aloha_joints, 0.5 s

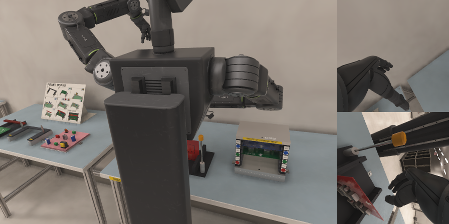R joints 59 23 -91 100 -79 64 55, 319 64 1013, 8 55 -83, -100 1 -9, 15, tips 12 26 105, 18 53 105, 3 53 105, -11 54 102, -23 55 92. L joints -33 126 54 93 101 -70 34, 545 301 1438, 0 0 -100, -100 0 0, 81, tips 13 10 103, 18 -89 104, 3 -89 105, -11 -90 102, -24 -88 86. Torso joints 921. Base. Camera -557 -259 1559, 84 36 -40, 36 -93 -9
[-0.570, 2.207, 0.945, 1.630, 1.769, -1.230, 0.596, 1.00, 0.013, 0.010, 0.103, 0.018, -0.089, 0.104, 0.003, -0.089, 0.105, -0.011, -0.090, 0.102, -0.024, -0.088, 0.086, 1.028, 0.398, -1.592, 1.751, -1.378, 1.121, 0.960, 0.18, 0.012, 0.026, 0.105, 0.018, 0.053, 0.105, 0.003, 0.053, 0.105, -0.011, 0.054, 0.102, -0.023, 0.055, 0.092, 0.921, 0.000, 0.000, 0.000]

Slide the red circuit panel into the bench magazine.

[-0.568, 2.206, 0.945, 1.632, 1.769, -1.231, 0.597, 1.00, 0.013, 0.010, 0.103, 0.018, -0.089, 0.104, 0.003, -0.089, 0.105, -0.011, -0.090, 0.102, -0.024, -0.088, 0.086, 1.062, 0.290, -1.602, 1.481, -1.210, 1.219, 0.862, 0.19, 0.012, 0.026, 0.105, 0.018, 0.053, 0.105, 0.003, 0.053, 0.105, -0.011, 0.054, 0.102, -0.023, 0.055, 0.091, 0.921, 0.000, 0.000, 0.000]
